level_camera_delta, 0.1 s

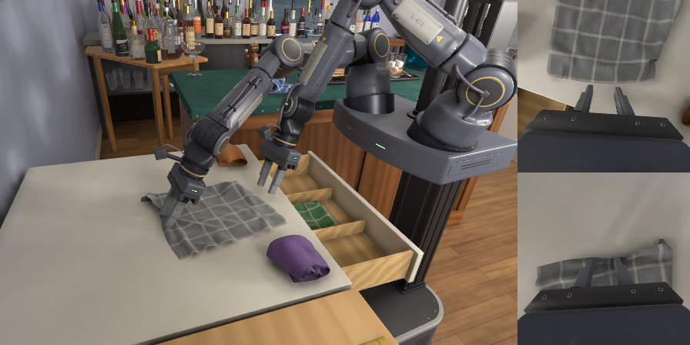R -200 500 657, -46 86 -23, -45 0 89, 38. L 44 482 785, -31 93 -22, -59 0 81, 39. Base. Camera 1301, 2 49 87, 100 -4 0

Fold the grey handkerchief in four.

R501490500500500500500 L487500493504500495500 B500500500
